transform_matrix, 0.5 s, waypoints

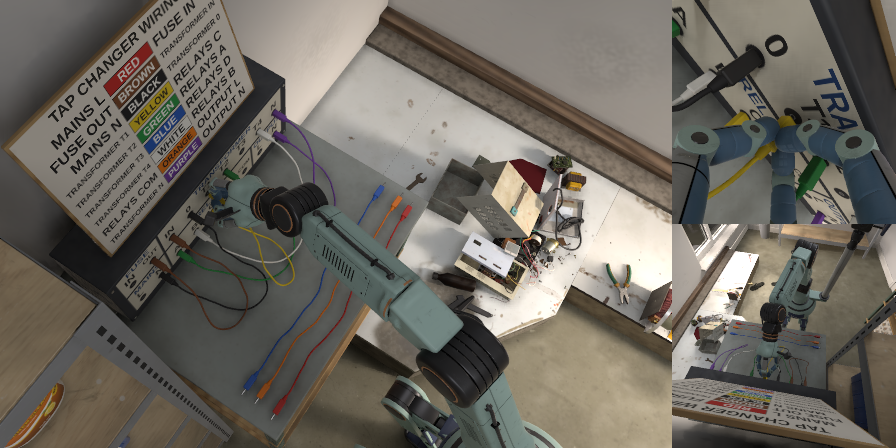R 703 -106 146, 73 1 -68, 35 -86 37, 2, tips 0 -12 145, 1 1 139, -12 6 145. Base. Camera 298 244 1246, 16 -36 -92, -84 -54 7
matrix: 0.582 0.348 0.735 0.703 0.506 -0.863 0.007 -0.106 0.636 0.368 -0.678 0.146; gripper: 0.002; thumb: 0.000 -0.012 0.145; index: 0.001 0.001 0.139; middle: -0.012 0.006 0.145
base: 0.000 0.000 0.000

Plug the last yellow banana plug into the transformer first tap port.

matrix: 0.582 0.348 0.735 0.713 0.506 -0.862 0.007 -0.105 0.636 0.368 -0.678 0.144; thumb: -0.001 0.002 0.136; index: -0.005 -0.004 0.135; middle: 0.005 -0.007 0.133
